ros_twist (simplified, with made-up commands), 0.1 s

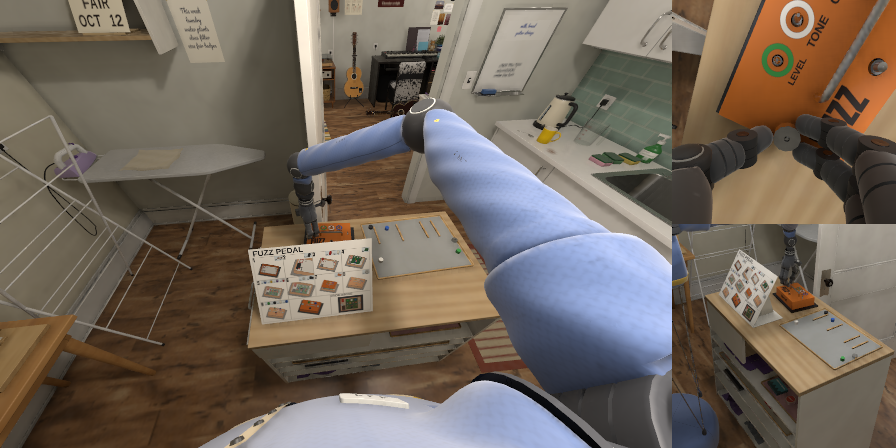R 842 19 82, 0 0 -100, -96 -30 0, 20, tips 0 -23 176, 15 20 177, -15 20 177. Base. Camera 138 -14 868, 68 -9 -73, -13 -99 0

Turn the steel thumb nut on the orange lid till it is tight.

twist: {linear: {x: 0.000, y: 0.000, z: -0.008}, angular: {x: 0.00, y: 0.01, z: -1.56}}
gripper: {position: 0.000}
thumb: {thumb_x: 0.000, thumb_y: 0.076, thumb_z: -0.040}
index: {index_x: 0.000, index_y: -0.062, index_z: -0.029}
middle: {middle_x: 0.000, middle_y: -0.055, middle_z: -0.028}
cmd_vel: {linear: {x: 0.000, y: 0.000}, angular: {z: 0.00}}
